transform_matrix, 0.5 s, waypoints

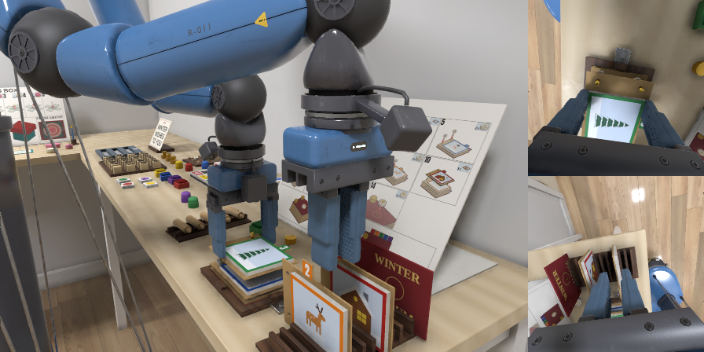R 637 -318 146, 0 0 -100, -75 -66 0, 19. L 499 -130 62, 0 1 -100, 76 66 0, 77. Base. Camera 632 -674 317, -18 95 -26, 98 18 -2
right matrix: 0.658 -0.753 0.003 0.637 -0.753 -0.658 0.000 -0.318 0.002 -0.002 -1.000 0.146; gripper: 0.019
left matrix: -0.656 0.755 -0.002 0.499 0.755 0.656 0.006 -0.130 0.005 0.002 -1.000 0.062; gripper: 0.077
base: 0.000 0.000 0.000

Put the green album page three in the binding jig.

right matrix: 0.658 -0.753 0.003 0.637 -0.753 -0.658 0.000 -0.318 0.001 -0.002 -1.000 0.146
left matrix: -0.662 0.750 0.001 0.499 0.750 0.662 0.004 -0.130 0.003 0.003 -1.000 0.051; gripper: 0.074
